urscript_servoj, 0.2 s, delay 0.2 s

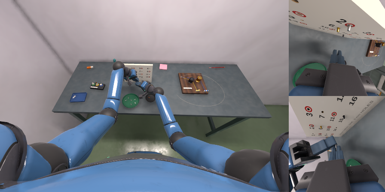R joints -17 16 82 44 -42 24, 655 75 99, 63 69 -37, 0 -47 -88, 4. L joints -4 34 76 25 -89 12, 688 80 110, 29 -45 -84, 0 -88 47, 4. Torso joints 695. Camera 101 2 759, 55 2 -83, 3 -100 0
servoj([-0.3042, 0.2823, 1.4358, 0.7748, -0.7353, 0.4169]) # right
rq_move(245) # right
servoj([-0.0656, 0.5885, 1.3195, 0.4417, -1.5465, 0.2106]) # left
rq_move(245) # left
set_torso([0.695])

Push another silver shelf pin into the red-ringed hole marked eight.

servoj([-0.3041, 0.2808, 1.4403, 0.7755, -0.7363, 0.4160]) # right
rq_move(255) # right
servoj([-0.0654, 0.5893, 1.3170, 0.4423, -1.5453, 0.2102]) # left
rq_move(218) # left
